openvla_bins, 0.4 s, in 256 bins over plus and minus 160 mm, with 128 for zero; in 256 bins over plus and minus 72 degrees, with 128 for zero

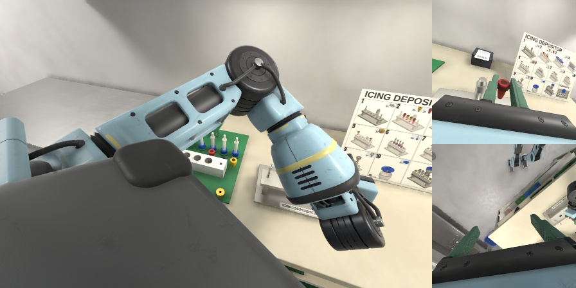R 425 161 -21, 0 73 68, -67 -51 55, 110. L 316 49 462, 43 -44 79, 90 19 -38, 25. Base. Head 48 43. Camera 1409, 0 -74 -68

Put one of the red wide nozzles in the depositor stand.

128 128 128 128 128 128 255 142 162 136 141 126 133 32 128 128 128 128 128
